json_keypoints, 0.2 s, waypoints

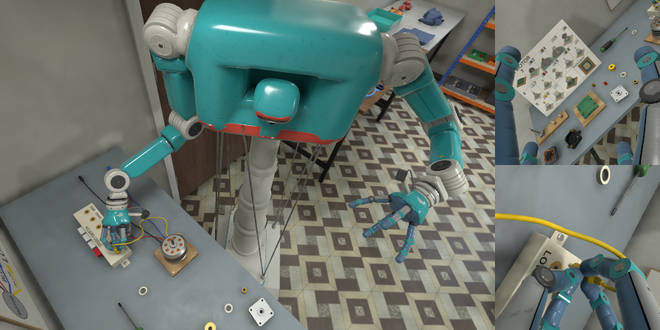R 340 -432 69, 68 8 -73, 59 -65 48, 2, tips 0 -2 120, 12 0 121, 0 13 121, -6 0 123. L 348 256 378, 54 -75 -37, -77 -63 15, 126, tips 0 73 123, 73 0 123, 0 -73 123, -73 0 123. Base. Camera 650 -57 896, -66 1 -76, -9 99 8
{"right": {"points": [258.1, -441.9, 155.9, 333.8, -425.3, 63.6, 346.5, -439.4, 74.1], "thumb": [0.0, -1.6, 120.3], "index": [12.4, 0.0, 120.9], "middle": [0.0, 13.5, 120.9], "ring": [-6.2, 0.0, 122.6]}, "left": {"points": [282.5, 346.7, 422.0, 291.9, 210.6, 388.3, 403.8, 302.1, 366.9], "thumb": [0.0, 72.7, 123.1], "index": [72.8, 0.0, 123.1], "middle": [0.0, -72.8, 123.1], "ring": [-72.8, 0.0, 123.1]}, "base": [0.0, 0.0, 0.000]}

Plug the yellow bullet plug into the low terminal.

{"right": {"points": [257.5, -441.8, 152.5, 336.0, -425.0, 62.7, 347.4, -438.2, 72.4], "thumb": [0.0, 15.4, 107.3], "index": [-12.6, 0.0, 102.9], "middle": [0.0, -12.5, 101.9], "ring": [23.1, 0.0, 97.4]}, "left": {"points": [282.2, 346.6, 421.3, 291.6, 210.5, 387.6, 403.6, 302.0, 366.3]}, "base": [-0.1, 0.0, 0.000]}
